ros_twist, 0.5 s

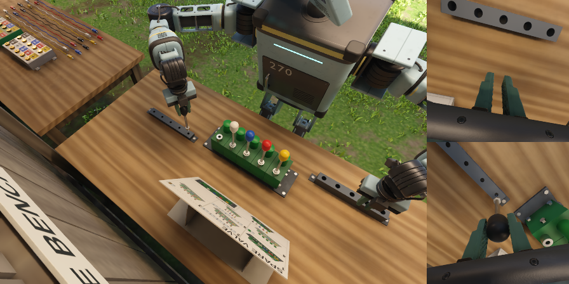R 421 -288 187, -1 1 -100, -86 51 1, 30. L 374 408 171, 0 -1 -100, 1 100 -1, 14. Base. Camera 811 170 904, -41 -33 -85, -59 81 -3

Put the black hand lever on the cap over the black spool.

right_twist: {linear: {x: -0.008, y: 0.066, z: 0.103}, angular: {x: 0.01, y: -0.02, z: 1.01}}
right_gripper: {position: 0.000}
left_twist: {linear: {x: 0.000, y: 0.000, z: 0.000}, angular: {x: 0.00, y: 0.00, z: 0.00}}
left_gripper: {position: 0.014}
cmd_vel: {linear: {x: 0.000, y: 0.000}, angular: {z: 0.000}}
